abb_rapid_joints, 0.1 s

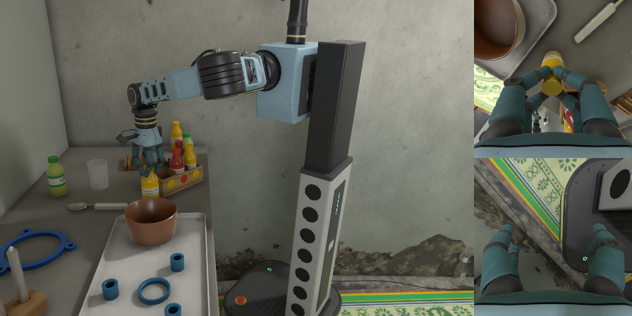R joints -19 12 -30 36 -162 27 106, -10 -257 431, -24 0 -97, 0 100 0, 112, tips 19 -66 131, 19 66 131, -19 66 131, -19 -66 131. L joints 71 118 -88 130 -93 74 7, 264 457 934, 0 0 -100, 100 -10 0, 1, tips 19 7 130, 19 -10 131, -19 -7 131, -19 6 131. Torso joints 721. Base. Camera -468 1078 1359, 52 -77 -38, -82 -57 3
T_ROB_R: MoveAbsJ [-19.1,12.2,-30.2,36.5,-162.3,27.0,105.5], vmax, fine, tool0;
T_ROB_R: g_MoveTo 111.7;
T_ROB_R: Set_thumb [18.6,-65.9,131.1];
T_ROB_R: Set_index [18.6,65.8,131.2];
T_ROB_R: Set_middle [-18.6,65.7,131.2];
T_ROB_R: Set_ring [-18.6,-65.7,131.2];
T_ROB_L: MoveAbsJ [71.2,117.7,-87.7,129.9,-92.6,73.5,7.1], vmax, fine, tool0;
T_ROB_L: g_MoveTo 1.4;
T_ROB_L: Set_thumb [19.2,7.3,130.5];
T_ROB_L: Set_index [18.6,-10.3,131.3];
T_ROB_L: Set_middle [-18.6,-7.0,130.6];
T_ROB_L: Set_ring [-18.6,5.7,130.8];
Set_torso [721.4];
Set_base [0.0,0.0,0.0];

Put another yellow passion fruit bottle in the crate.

T_ROB_R: MoveAbsJ [-19.0,12.1,-30.2,36.2,-162.1,26.9,105.4], vmax, fine, tool0;
T_ROB_R: Set_thumb [18.6,-65.8,131.2];
T_ROB_R: Set_index [18.6,65.7,131.2];
T_ROB_L: MoveAbsJ [76.1,115.1,-79.9,133.4,-87.4,84.2,12.9], vmax, fine, tool0;
T_ROB_L: g_MoveTo 0.0;
T_ROB_L: Set_thumb [18.7,2.2,128.1];
T_ROB_L: Set_index [18.6,0.7,126.6];
T_ROB_L: Set_middle [-18.6,1.0,126.8];
T_ROB_L: Set_ring [-18.6,-4.5,126.1];
Set_base [0.1,0.1,0.0];
